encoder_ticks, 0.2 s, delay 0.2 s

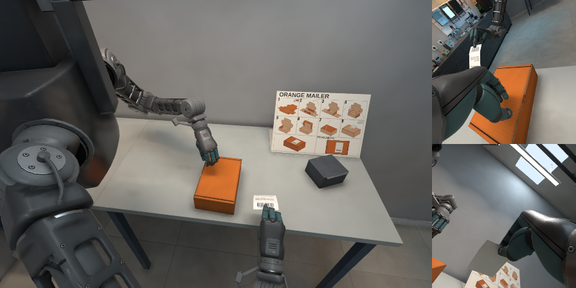R joints 55 57 -101 79 38 75 29, 497 -196 1022, 34 91 -25, 9 23 97, 0, tips 15 41 124, 17 51 126, 6 45 63, -10 43 55. L joints 7 40 -32 131 52 -73 -19, 353 92 976, 0 0 -100, -35 94 0, 21, tips 15 -29 124, 21 -64 125, 4 -65 125, -12 -65 122. Torso joints 463. Base. Camera 290 -527 1607, 13 74 -66, 98 -19 -2
2673,2693,897,2944,2476,2901,2378,0,15,41,124,17,51,126,6,45,63,-10,43,55,2126,2502,1683,3535,2635,1216,1827,21,15,-29,124,21,-64,125,4,-65,125,-12,-65,122,463,0,0,2048

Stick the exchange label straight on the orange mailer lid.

2673,2691,897,2941,2476,2902,2380,0,17,51,120,18,40,121,6,45,63,-10,43,55,2127,2502,1685,3533,2637,1216,1826,21,16,-28,125,21,-64,125,4,-65,126,-12,-65,122,463,-84,30,1977
